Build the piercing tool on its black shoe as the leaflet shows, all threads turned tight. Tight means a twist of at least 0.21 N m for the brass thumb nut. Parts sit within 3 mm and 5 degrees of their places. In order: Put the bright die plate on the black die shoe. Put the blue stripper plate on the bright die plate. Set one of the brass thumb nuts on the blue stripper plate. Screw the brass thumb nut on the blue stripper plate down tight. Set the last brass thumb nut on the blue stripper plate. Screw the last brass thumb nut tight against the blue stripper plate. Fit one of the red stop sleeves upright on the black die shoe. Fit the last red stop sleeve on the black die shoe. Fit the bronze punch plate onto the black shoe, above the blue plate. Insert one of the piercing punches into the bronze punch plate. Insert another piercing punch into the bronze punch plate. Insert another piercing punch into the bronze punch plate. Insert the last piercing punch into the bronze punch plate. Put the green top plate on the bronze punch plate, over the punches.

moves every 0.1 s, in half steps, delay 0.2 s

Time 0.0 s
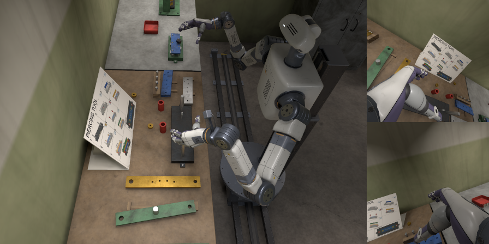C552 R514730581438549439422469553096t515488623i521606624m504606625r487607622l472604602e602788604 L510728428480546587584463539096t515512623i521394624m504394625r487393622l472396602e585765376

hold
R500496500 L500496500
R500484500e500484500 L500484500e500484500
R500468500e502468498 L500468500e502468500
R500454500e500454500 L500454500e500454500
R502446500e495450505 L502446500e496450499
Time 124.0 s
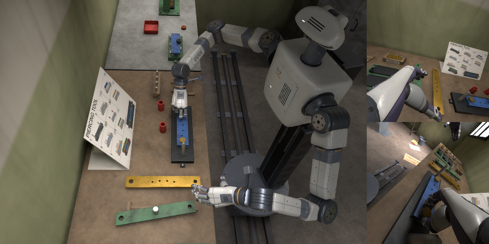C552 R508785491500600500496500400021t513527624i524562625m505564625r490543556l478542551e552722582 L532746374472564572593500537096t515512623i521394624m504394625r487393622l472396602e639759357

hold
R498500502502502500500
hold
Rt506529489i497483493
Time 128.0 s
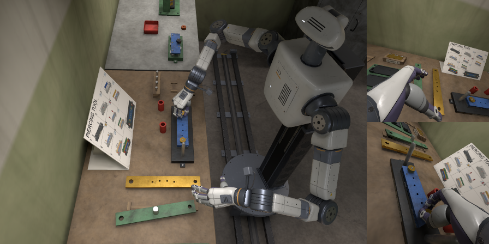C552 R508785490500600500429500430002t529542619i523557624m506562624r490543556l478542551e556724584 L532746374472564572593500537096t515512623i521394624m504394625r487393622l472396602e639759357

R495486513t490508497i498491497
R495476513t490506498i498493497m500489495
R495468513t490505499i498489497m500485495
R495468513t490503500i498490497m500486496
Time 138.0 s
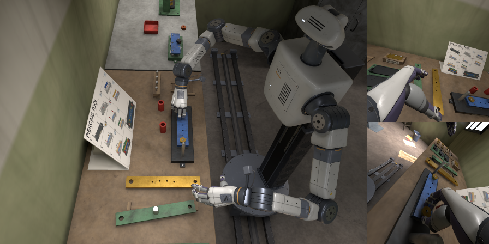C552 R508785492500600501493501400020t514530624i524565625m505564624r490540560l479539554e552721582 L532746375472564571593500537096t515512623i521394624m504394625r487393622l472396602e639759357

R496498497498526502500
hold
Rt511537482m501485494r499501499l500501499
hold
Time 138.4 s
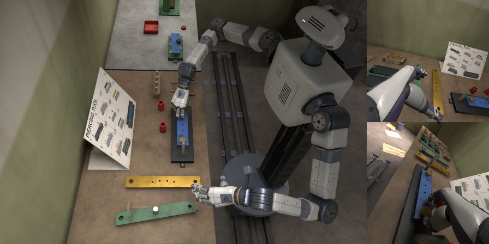C552 R508785492500600501471501404019t510530623i524565625m504564623r490541557l479540552e554720584 L532746375472564571593500537096t515512623i521394624m504394625r487393622l472396602e639759357

R501498496502508500500
R500498498502524500500m500486494r500502499l500501499e501492504
R501498496500526500500
R501498496500516500500t512536483m500487494
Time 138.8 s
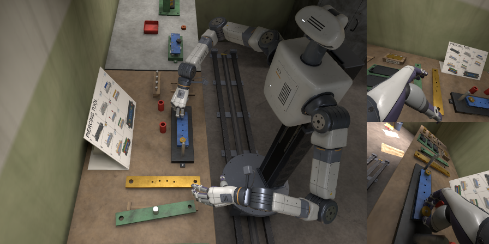C552 R507785492500600501467501406019t511530623i524565625m506564624r490542556l478541551e554720584 L532746375472564571593500537096t515512623i521394624m504394625r487393622l472396602e639759357

hold
hold
Rt511527489i497486495m499490495
Rt504510498i499495499m499496499
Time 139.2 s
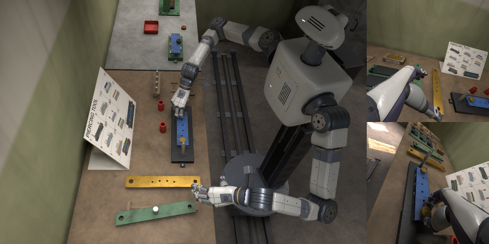C552 R507785492500600501458501409019t510530623i524565625m506564624r490543556l478542550e554720584 L532746375472564571593500537096t515512623i521394624m504394625r487393622l472396602e639759357

Rt500499500i500501500m500501500
Rt500497500i500503500m500503500
Rt500496499i500505500m501505500
Rt504490500i500511500m500511501r500498504l501498504
Rt506490500i500506500m500507501l500499503
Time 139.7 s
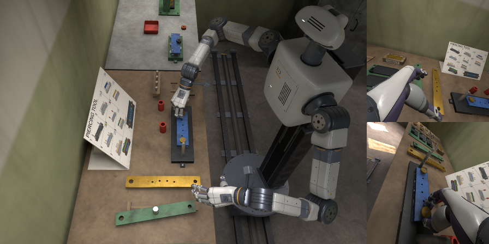C552 R507785491500600501458501409025t509526623i524567625m506566624r490543556l478542550e554720584 L532746374472564571593500537096t515512623i521394624m504394625r487393622l472396602e639759357

Rt505494501i499503501m500504501r500498507l501498506
Rt503499501r500500504l500499502
R500494502t501502501r500500504l501498503
R500484502r500500502l501499503
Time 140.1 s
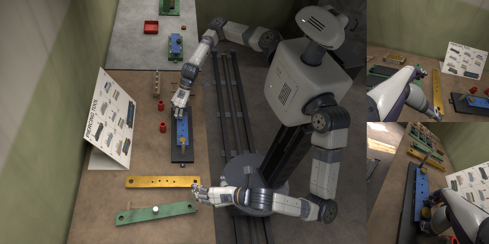C552 R508785491500600501458501409042t514517624i524574625m506574625r490541561l478540555e554720584 L532746374472564571593500537096t515512623i521394624m504394625r487393622l472396602e639759357

R500462500r500500502
R500444500r500500502
R500426500
R500420500r500499501l500501501
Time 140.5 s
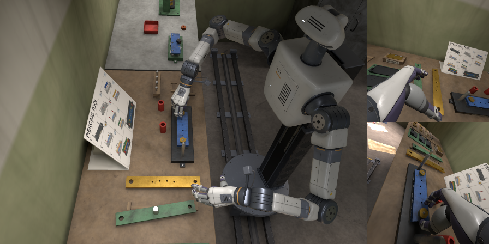C552 R508779491500600501458501409040t515519624i524574626m506574625r490541564l479538558e554718585 L532746374472564571593500537096t515512623i521394624m504394625r487393622l472396602e639759357

R500432500
R500456500
R500480500
hold
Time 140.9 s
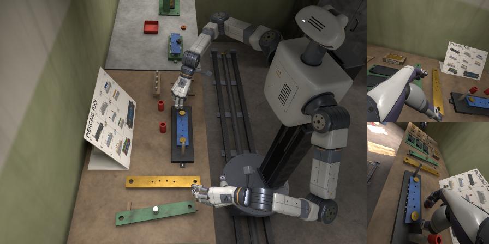C552 R508765491500600501458501409040t515519624i524574626m506574625r490540566l479539559e554714586 L532746374472564571593500537096t515512623i521394624m504394625r487393622l472396602e639759357

hold
hold
R500498502498504500500t500492500i500508500m500508500
R497496504496508497500
R492490511495514493500m500507500
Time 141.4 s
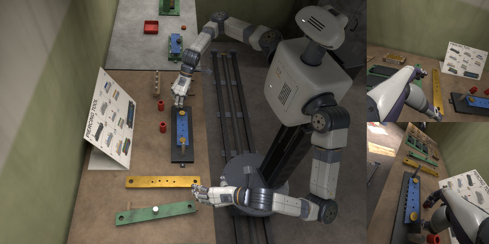C552 R508763491500600501457501409040t515519624i524574626m506574625r490540566l479539560e554713586 L532746374472564571593500537096t515512623i521394624m504394625r487393622l472396602e639759357

R487486516494520491500
R484486519492528488500
R483490521491532486500
R481494525491534486500
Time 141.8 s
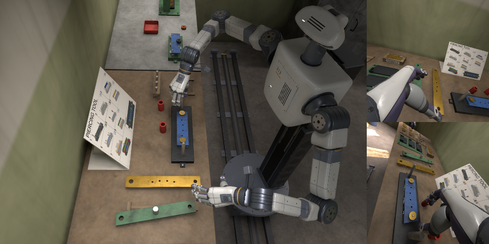C552 R506761494505600497447500415055t515512624i524582626m507582625r490540566l479539560e555712588 L532746374472564571593500537096t515512623i521394624m504394625r487393622l472396602e639759357

R481496525488534487500
R483498525488534489500
R483500525488532489500
R483502525486532489500
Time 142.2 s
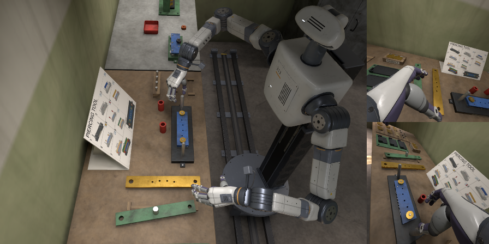C552 R502760498513598487428500431056t515511624i524582626m507582625r490540566l479539560e558710590 L532746374472564571593500537096t515512623i521394624m504394625r487393622l472396602e639759357

R483502525486534489500
R485502525486534491500
R485500525483534492500
R485502523483534494500
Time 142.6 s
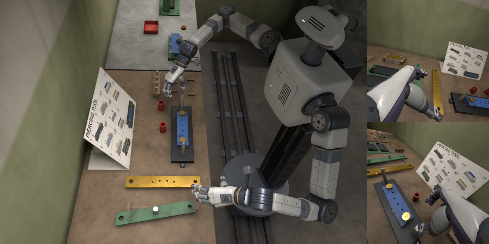C552 R499760503516595474413500450056t515511624i524582626m507582625r490540566l479539560e562708593 L532746374472564571593500537096t515512623i521394624m504394625r487393622l472396602e639759357

R485502525485534495500
R485504523485532495500
R485506525482534496500
R485512525482534496500
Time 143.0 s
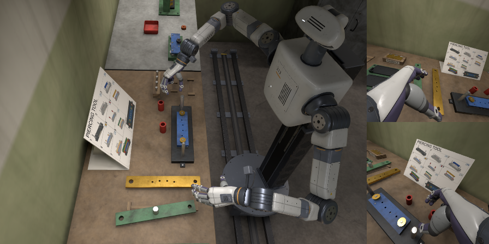C552 R496760507512591459404500472056t515511624i524582626m507582625r490540566l479539560e567705596 L532746374472564571593500537096t515512623i521394624m504394625r487393622l472396602e639759357

R486514526482534498500
R487520524482534498500
R487526524484534501500
R487532524484534501500
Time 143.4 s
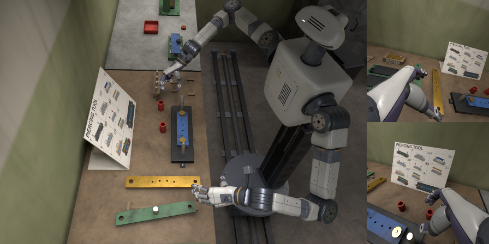C552 R492762512502584446400500496056t515511624i524582626m507582625r490540566l479539560e571703598 L532746374472564571593500537096t515512623i521394624m504394625r487393622l472396602e639759357

R487536522483534503500
R487542522483534505500
R487544522483534505500
R485544521483534505500
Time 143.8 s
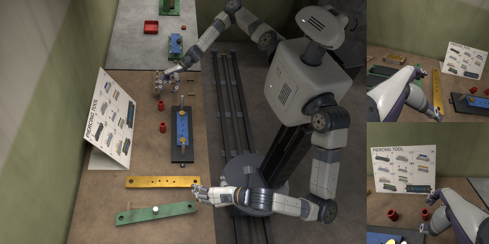C552 R488770517484576437403499523056t515511624i524582626m507582625r490540566l479539560e572704599 L532746374472564571593500537096t515512623i521394624m504394625r487393622l472396602e639759357

R486542518484532507500
R486538507487526505500e492534490
R487534501491518504500
R489524496495510503500
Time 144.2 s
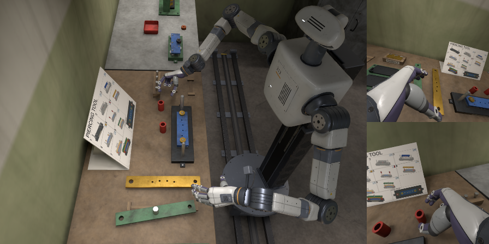C552 R486778521469569434409500542056t515511624i524582626m507582625r490540566l479539560e572710598 L532746374472564571593500537096t515512623i521394624m504394625r487393622l472396602e639759357

R495516495498506502500
R496504497
R500502498
hold
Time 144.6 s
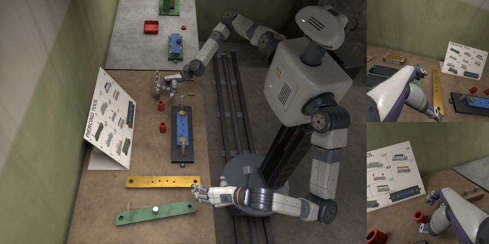C552 R483782520463566434412500548056t515511624i524582626m507582625r490540566l479539560e571715596 L532746374472564571593500537096t515512623i521394624m504394625r487393622l472396602e639759357

hold
R498504498
R497510493
R493518486
R490526480
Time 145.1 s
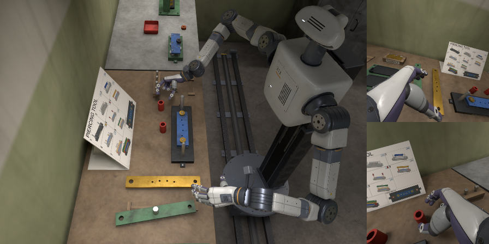C552 R483783519463566434412500548056t515511624i524582626m507582625r490540566l479539560e571716596 L532746374472564571593500537096t515512623i521394624m504394625r487393622l472396602e639759357

R489530475498498500500
R489528475
R488524479500500500500
R491520484
